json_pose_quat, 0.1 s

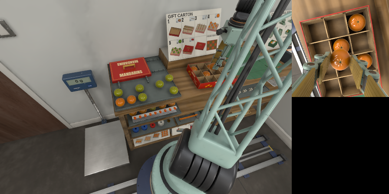R 390 -578 127, 1 2 -100, 76 -65 0, 51. Camera 44 171 640, 53 -32 -79, -52 -86 0
{"arm": {"position": [0.390, -0.578, 0.127], "rotation": [0.006, -0.909, -0.416, -0.008], "gripper": 0.051}}

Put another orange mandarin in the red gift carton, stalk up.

{"arm": {"position": [0.375, -0.630, 0.124], "rotation": [0.001, -0.908, -0.420, -0.001], "gripper": 0.048}}
